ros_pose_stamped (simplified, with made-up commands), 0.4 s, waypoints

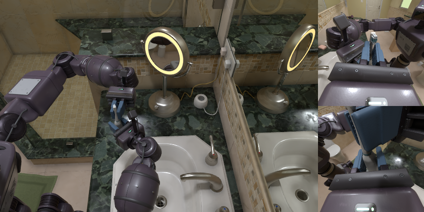R 552 231 300, -66 74 -14, 74 67 1, 28. L 560 227 366, -20 -98 3, -98 19 -7, 11. Camera 672 -345 1087, 4 64 -77, 100 -5 1
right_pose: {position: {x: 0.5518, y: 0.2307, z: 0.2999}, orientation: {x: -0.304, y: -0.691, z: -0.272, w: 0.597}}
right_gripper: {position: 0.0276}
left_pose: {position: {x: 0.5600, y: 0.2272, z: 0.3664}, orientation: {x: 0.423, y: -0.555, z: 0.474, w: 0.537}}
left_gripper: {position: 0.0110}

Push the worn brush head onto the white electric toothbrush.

right_pose: {position: {x: 0.5521, y: 0.2308, z: 0.3073}, orientation: {x: -0.304, y: -0.690, z: -0.273, w: 0.598}}
right_gripper: {position: 0.0001}
left_pose: {position: {x: 0.5602, y: 0.2271, z: 0.3748}, orientation: {x: 0.428, y: -0.559, z: 0.468, w: 0.535}}
left_gripper: {position: 0.0009}
